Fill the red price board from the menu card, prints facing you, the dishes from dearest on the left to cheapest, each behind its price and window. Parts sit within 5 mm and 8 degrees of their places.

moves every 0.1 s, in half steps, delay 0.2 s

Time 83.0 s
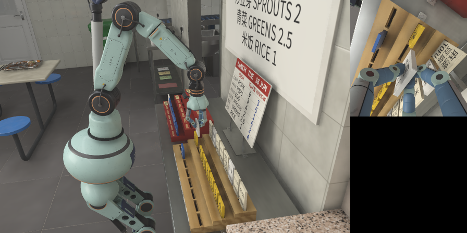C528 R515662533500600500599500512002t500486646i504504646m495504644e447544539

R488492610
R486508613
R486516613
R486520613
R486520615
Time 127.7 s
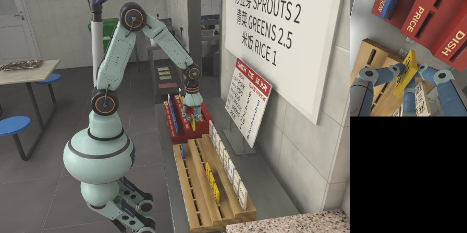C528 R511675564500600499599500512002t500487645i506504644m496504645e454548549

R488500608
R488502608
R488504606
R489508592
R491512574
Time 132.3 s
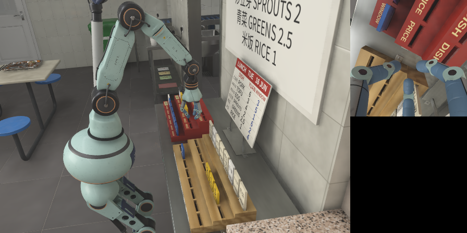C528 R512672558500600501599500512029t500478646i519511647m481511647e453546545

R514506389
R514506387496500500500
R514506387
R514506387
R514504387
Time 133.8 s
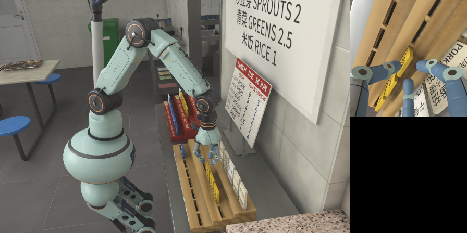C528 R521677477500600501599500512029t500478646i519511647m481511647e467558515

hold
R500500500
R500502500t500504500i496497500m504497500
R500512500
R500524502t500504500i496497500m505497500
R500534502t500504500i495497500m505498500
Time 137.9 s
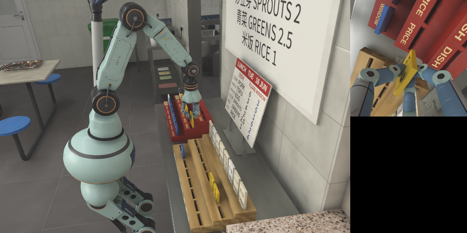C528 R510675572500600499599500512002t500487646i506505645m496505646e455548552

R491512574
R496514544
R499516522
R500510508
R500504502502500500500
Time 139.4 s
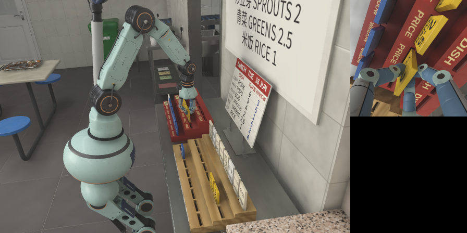C528 R507681592500600500599500512002t500487646i506505645m496505646e460552560

R500510500
R500510500
R500512500
R502512500
R502510500
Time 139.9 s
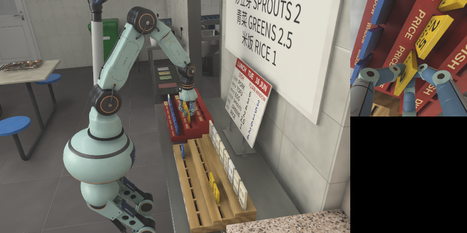C528 R507684592500600500599500512002t500487646i506505645m496505646e461554561

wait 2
Rt500524485i472483476m527482475
R500500500t500512494i486491491m514491490
R500496500t500499500i501500500m499500500
R500494500t500497500i502501500m498501500
R500484500t500496500i503502500m497502500
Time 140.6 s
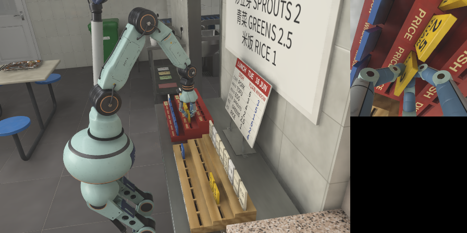C528 R508685592500600500599500512003t500486646i506505646m495505646e462554562

R500470498t500491500i510505500m488506500
R500450494t500490499i510505500
R501440484t500496500i509504501m491504500
R506452452t500501500m495501500
R511468420
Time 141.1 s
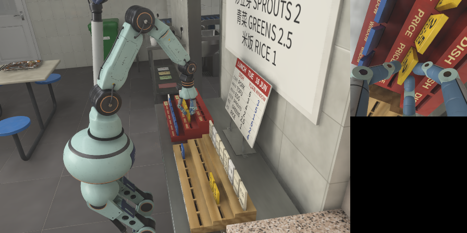C528 R508677591500600500599500512026t500475646i516510646m484511646e456550558

R513484400
R512494392
R514502387
R514504385
R514506387
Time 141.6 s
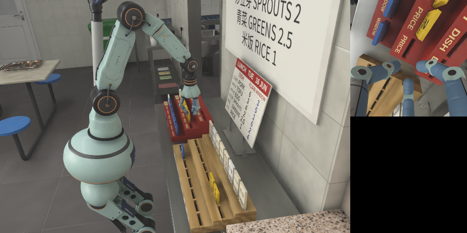C528 R510671567500600501599500512029t500477646i519511647m481511646e452546547

R514506387
R514506387
R514504385
R514506387
R514506387
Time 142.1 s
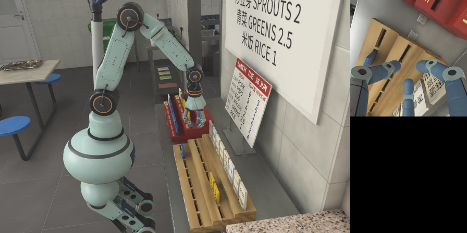C528 R514672537500600501599500512029t500477646i519511647m481511646e454547539

R514506389
R514506387
R514506385
R514506387
R514506387
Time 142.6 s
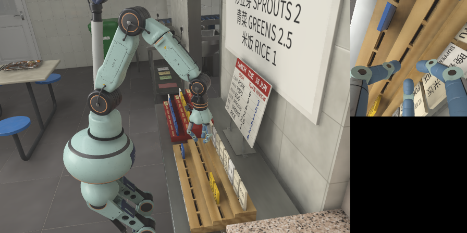C528 R518673507500600501599500512029t500477646i519511647m481511646e460551528

R514506389
R514506389
R514508391
R513508404
R509510422
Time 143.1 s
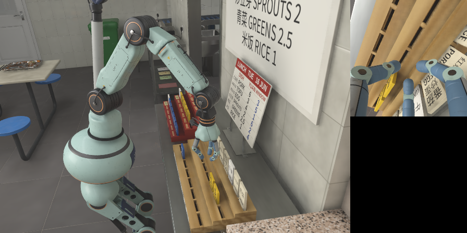C528 R521675476500600501599500512029t500477646i519511647m481511646e467559514

R506512450
R503512474
R502508490
hold
hold
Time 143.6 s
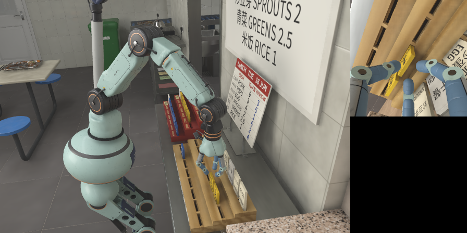C528 R523678461500600501599500512029t500477646i519511647m481511646e470564506

hold
R500512502t500504500i496497500m504498500
R502524502
R502536502t500504500i496497500
R500538500t500504500i495497500m504498500
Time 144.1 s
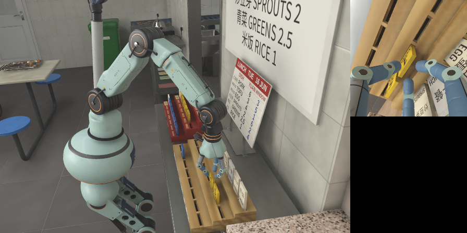C528 R523681461500600500599500512023t500480646i517510647m483510646e471565506

R500534500t500504500i495498500m504498500
R500526500t500504500i495497500m504498500
R500518500t500504500i495497500m504498500
R500510500t500499500i497498500m504498500
Rt500499500i500500499m504497500
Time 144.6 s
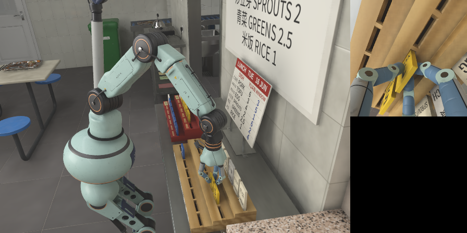C528 R523689461500600500599500512011t500485647i510506647m489507647e474569504

R500502500m504497500
Rm504497500
Ri501500500m505496500
Rt500506498i495496497m506495496
Rt500516492i482489488m519488486
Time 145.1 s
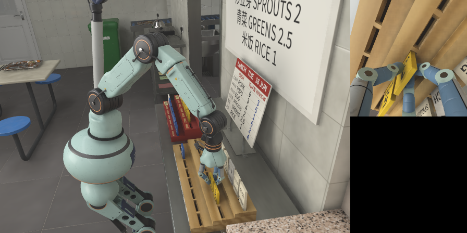C528 R523689461500600500599500512009t500483647i510506646m493505648e474569504

R500498500t500525485i472483477m528483473
R500486500t500527482i471483474m530481470
R500472502
R498456506
R497446516t500526484
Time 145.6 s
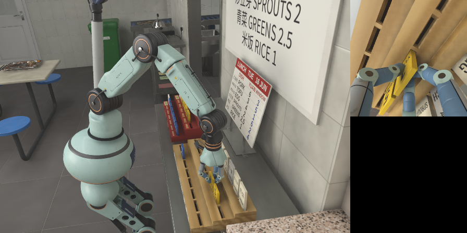C528 R523686461500600500599500512002t500486645i506504644m496504646e473567505

R494454546
R491472576
R489484598
R488490606
R486494611
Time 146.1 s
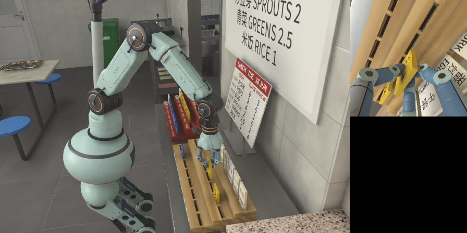C528 R522676476500600500599500512002t500486645i506504644m496504646e467558515

R486496611
R486498611
R486498609
R486498609
R488498608
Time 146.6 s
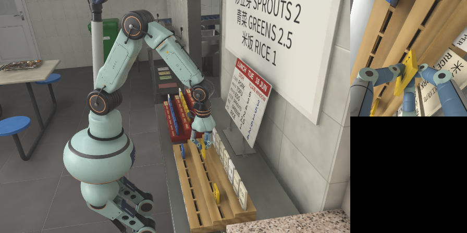C528 R518675506500600500599500512002t500486645i506504644m496504646e460551529

R488498610
R486500611
R486498609
R488498606
R488498608
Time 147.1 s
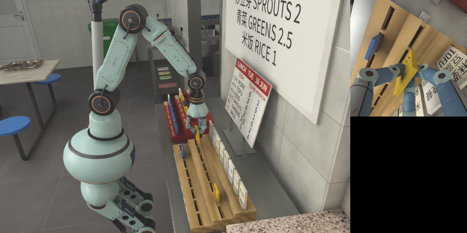C528 R514675536500600499599500512002t500486645i506504644m496504646e456548540

R486500611
R486502611
R488504606
R489506592
R491510576
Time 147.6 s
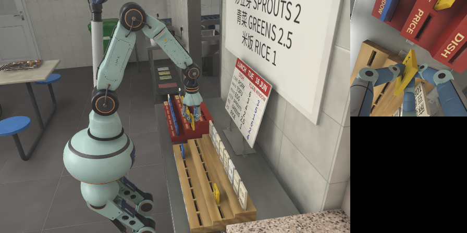C528 R511675565500600499599500512002t500486645i506504644m496504646e454547549

R496516548
R499518522
R500510506
hold
hold
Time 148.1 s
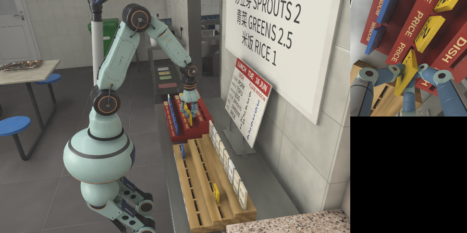C528 R509678576500600500599500512002t500486645i506504644m496504646e457549553

hold
R502504500
R502510500
R502512500
R502512500
R500510500
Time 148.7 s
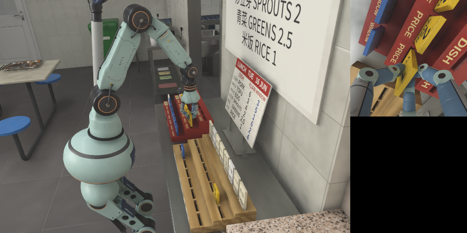C528 R509680576500600500599500512002t500486645i506504644m496504646e458550554

R500510500
R500512500
R500512500
R500512500
R500510498
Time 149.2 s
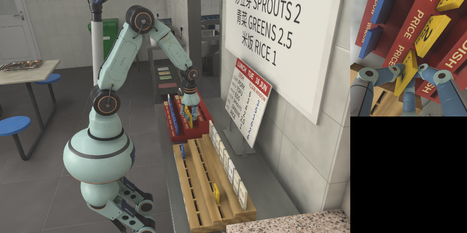C528 R510683576500600500599500512002t500486645i506504644m496504646e461552554

R500510498
R500510500
R500508500
hold
hold
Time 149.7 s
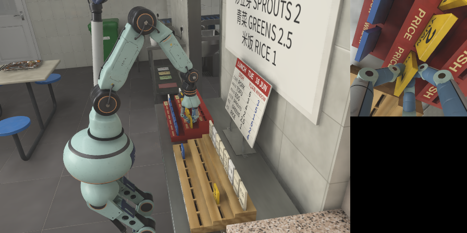C528 R510686576500600500599500512002t500486645i506504644m496504645e462553555

R500500500t500514493i485491489m517489488
Rt500500499i499500500m501500500
R500498500t500498500i502501500m498501500
R500494500t500496500i503502500m497502500
R500482500t500492500i509504500m488506499
R500468500t500490500i509505501m488506500
R502448496t500496501i508504502
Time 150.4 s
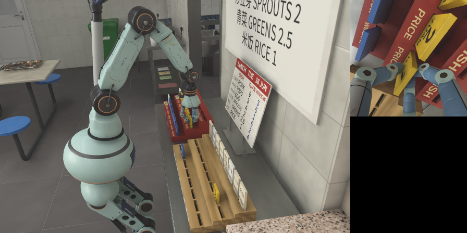C528 R510684576500600500599500512013t500480646i510507644m491507646e461552554

R504432486t500501501i505502502m495502501
R512432456i503501501
R521448425
R529466405m499500500
R530478397
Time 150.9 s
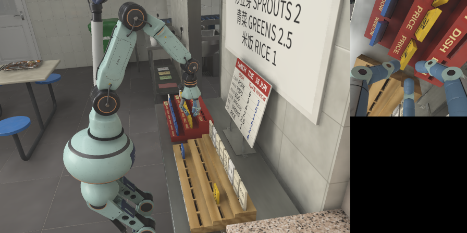C528 R512670569500600500599500512028t500477647i518511646m481511647e451546548

R530486393i501500500
R532490393
R532494391
R532496391
R532494391
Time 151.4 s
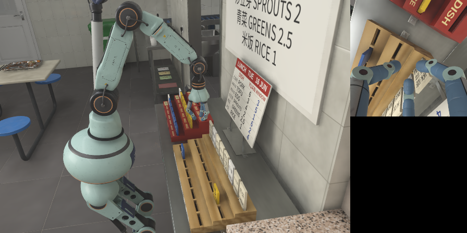C528 R520664541500600501599500512029t500478647i519511646m481511646e453546540

R530494393
R530494395
R532496391
R532494393
R532494393
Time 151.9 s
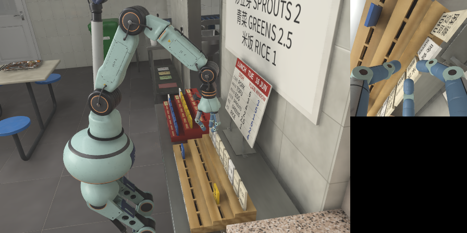C528 R528663512500600501599500512029t500478647i520511646m481511647e461551531

R530494393
R530496393
R532498391
R530502397
R527508409
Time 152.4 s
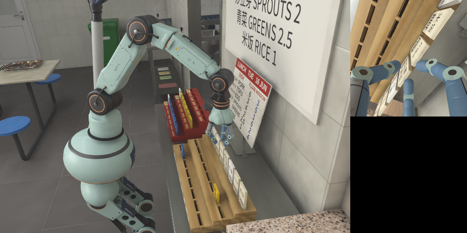C528 R536661483500600501599500512029t500478647i520511646m481511647e470559517

R521514427
R512518454
R505518480
R502512496
hold
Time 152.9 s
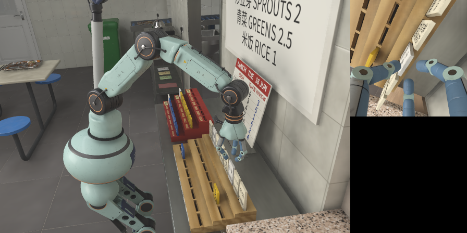C528 R542665464500600501599500512029t500478647i520511646m481511647e475568508

R500500500
hold
R500502500t500506500i496498500m504497500
R500512500
R500524500t500506500i496498500m504497500
R500534500t500506500i496498500m504498500
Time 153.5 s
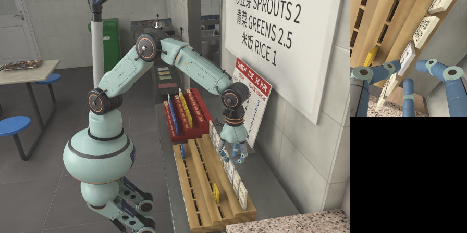C528 R542666463500600500599500512024t500481647i518510647m482510647e476569508

R500540500t500506500i496498500m504498500
R500536500t500506500i496498500m505498500
R500528500t500500499i496497500m499500500
R500516500i496496500m498500500
R502510500i496496500
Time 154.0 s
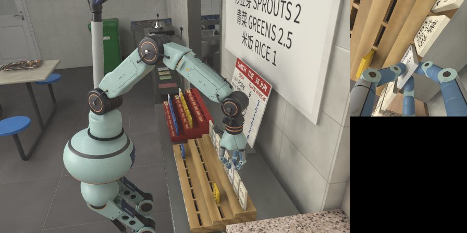C528 R542675463500600500599500512012t500487648i512508647m488508647e478572506

Ri495496500
R500504500i495496499
Ri498497498m501499499
Rt500512494i486490490m514492492
R500500500t500522487i475484479m526485482
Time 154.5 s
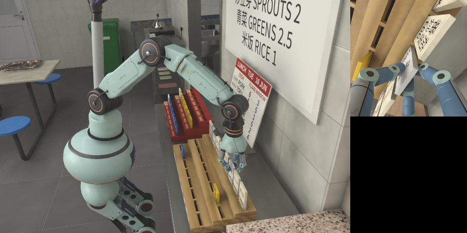C528 R542677463500600500599500512011t500485647i508506648m486508647e479572506

Rt500528481i469480470m530482475
R500496500i472480472m524484479
R500486500i473480473m525484477
R500470500t500526483
R500442500
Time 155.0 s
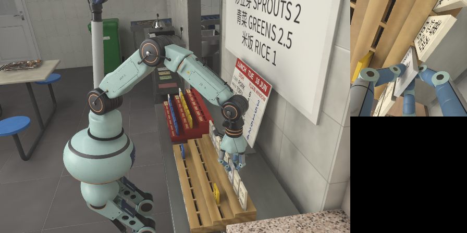C528 R542676463500600500599500512002t500488645i504505645m493505643e478572506

R500418502
R500402506
R498396512i474479474
R497398522
R495414538
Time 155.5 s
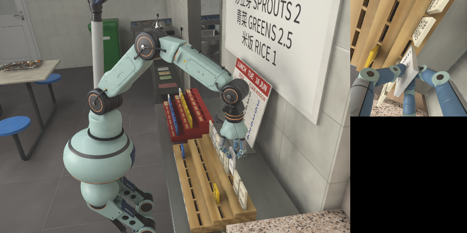C528 R542657464500600500599500512002t500488645i504505645m494505643e472564510

R492446560
R491478578
R489498594
R488508602i474478474m525484478
R486510607
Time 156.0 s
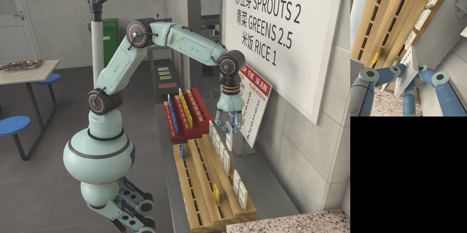C528 R540641479500600500599500512002t500488645i504505645m494505643e465555521

R486508607
R488510608
R488510606
R488510606t499527482i475477474
R486510609
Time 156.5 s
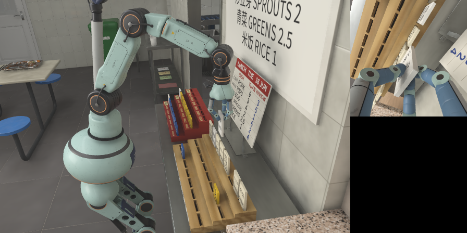C528 R537644508500600500599500512002t500488645i504505645m494505643e458549533

R486510609
R488510608
R488508606
R486508607
R488510606
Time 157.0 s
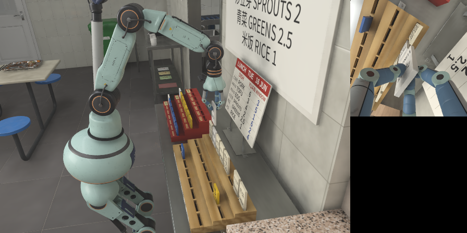C528 R533647538500600499599500512002t500488645i504505645m494505643e454547541

R488510606
R486510607t499527483i476476475
R486510605
R488510606
R488510608t499527482
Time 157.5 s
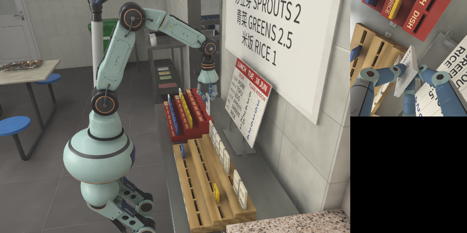C528 R529649566500600499599500512002t500487645i504505645m494505643e454547549

R488510610
R488510608
R488508606
R486508607
R488510604t499527482i476476475
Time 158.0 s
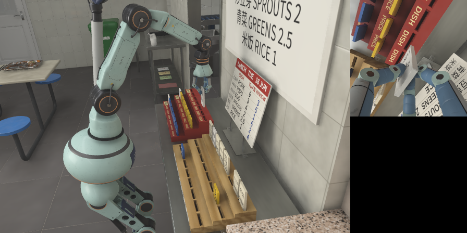C528 R526652596500600499599500512002t500487646i505505645m494505643e458551559

R488510606t499527482
R488510608t499527482i477476475
R486510609t499527482
R486510607t499527482
R488510606t499527481
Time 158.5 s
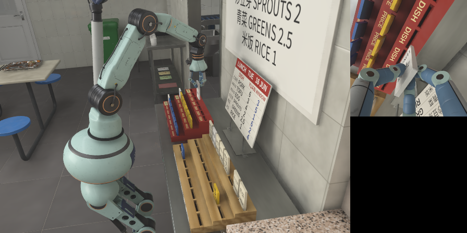C528 R523655625500600499599500512002t500487646i505505645m494505643e463559574

R488510606t498527481
R486510609t498527481
R486510607t498527482i477475476
R488510604t498527482
R489512588t498527482
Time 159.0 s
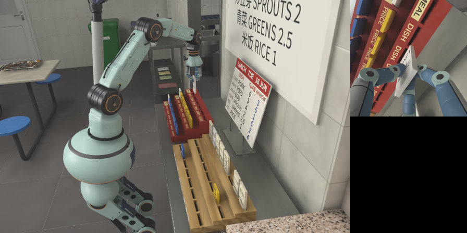C528 R519657654500600499599500512002t500487645i505505645m495505643e465574592

R491516572t498528481
R496516544t498528481
R499516522t498528481
R500510506502500500500t498527481
Rt498528481
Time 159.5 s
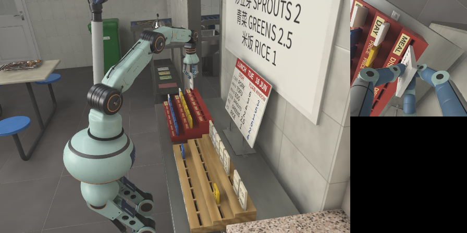C528 R517661673500600499599500512002t500487645i505504646m495506643e466588603

Rt498528481
Rt498528482
Rt498528482
R502504498504508502500t498528481i477476475
R502508498506518502500t498528481
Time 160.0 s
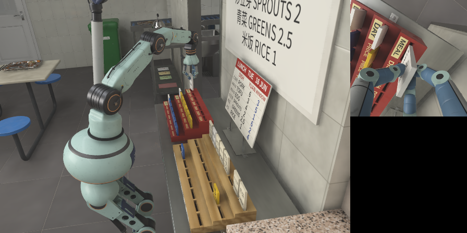C528 R517662673500600500599500512002t500487645i506504646m496506642e466587603

R502508498504514500500t498528481
R500508500502506500500t498528481
R500508500t498528481
R500510500t498528481
R500512500t498528481
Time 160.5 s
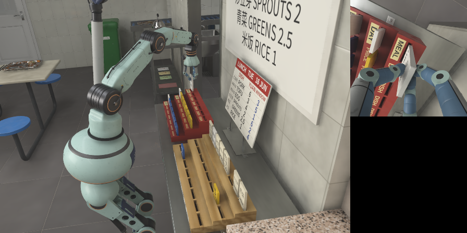C528 R517664673500600503600500503002t500487646i506504646m496506642e467586602

R498512500t498528481
R498512500t498528481i477476476
R500512500t498528481
R502514500t498528481
R500510500t498528481
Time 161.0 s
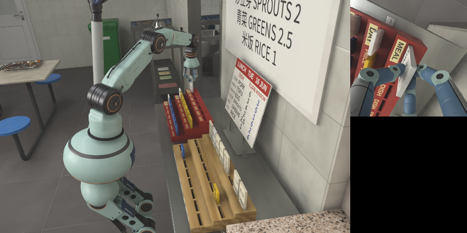C528 R517667673500600503600500503002t500487646i506504646m496505642e467587602

R500510500t498528481
R500508500t498528481
Rt498528481
Rt498528481
Rt498528481
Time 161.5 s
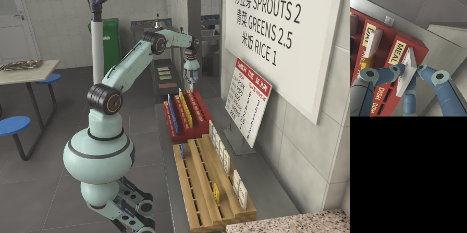C528 R517670673500600503600500503002t500487646i506504646m496505642e467588602

Rt498527482i476478476m521485480
Rt499514493i488489491m511492492
Rt500499500i500500501m500500501
R500498500t500498500i502501500m498501500
R500496500t500496500i503502500m497502500
R500488500t500492500i511506499m492504501
R500474500t500491500m490504503
R500458496t500496500m490503503
R502444492i504502500m493502502
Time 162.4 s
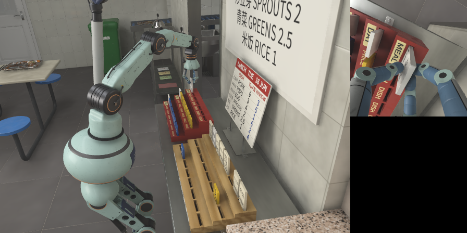C528 R517668673500600503600500503017t500479646i513508646m490509644e467587602

R505444468t500502500
R508460434500498500500
R511478406m498500500
R514490391498498500500
R514498387
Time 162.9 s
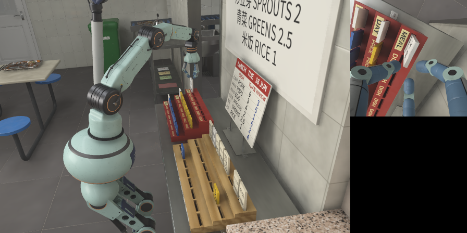C528 R518656663500600503600500504028t500478646i519511646m482511646e465573592

R514504389
R514506389498498500500
R514506389
R512506390498498500500
R512506388
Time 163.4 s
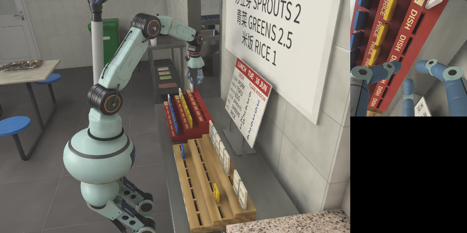C528 R522656633500600503600500506029t500478646i519511646m481511646e463560574

R514506389498498500500
R514506389
R514506389
R514506389498498500500
R514506389
